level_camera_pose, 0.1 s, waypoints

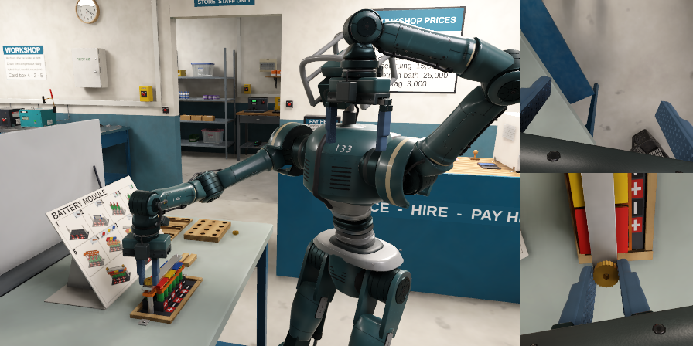R -285 508 919, -1 100 0, 100 1 -7, 24. L 187 116 760, 0 100 0, 63 0 -78, 110. Base. Camera 610, 0 23 97, 100 -1 0
R429627480499600500600501493024 L547529440500600500563500422110 B500500500

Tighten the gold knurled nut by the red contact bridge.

R429627480499600500599501490000 B500500501
